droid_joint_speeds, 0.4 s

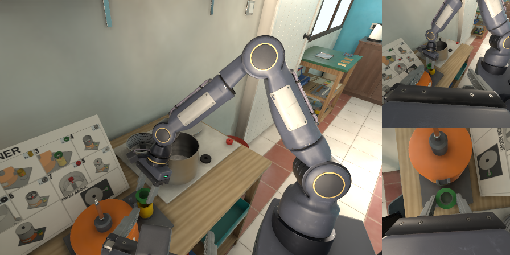R joints -3 39 0 99 0 30 123, 531 -112 111, 21 34 -92, 85 -52 0, 50. L joints 3 -2 -2 115 46 70 65, 363 104 368, 12 -88 -47, -99 -6 -14, 110. Torso joints 505. Base. Camera 303 266 689, 19 -79 -59, -96 -27 5

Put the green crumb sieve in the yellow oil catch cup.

[0.04, 0.08, 0.01, 0.03, 0.01, -0.13, -0.05, 0.59, 0.00, 0.00, 0.00, 0.00, 0.00, 0.00, 0.00, 0.00, 0.000, 0.000, 0.000, 0.000]
